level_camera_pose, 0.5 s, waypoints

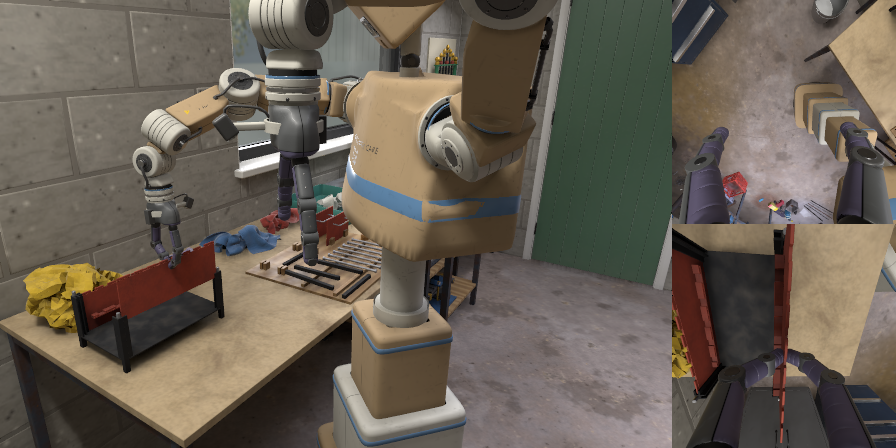R -375 461 1014, 4 100 -4, 83 -6 -55, 0, tips 0 -6 145, 0 6 146. L -46 203 547, 0 100 0, -28 0 96, 126, tips 0 75 146, 0 -74 147. Base. Camera 672, 0 34 94, 100 -1 0
R406615504504600496583494445000t500500500i500500500 L489551387500600500472500596126t500500500i500500500 B500500500

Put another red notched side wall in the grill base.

R406618504t500533473i500451454
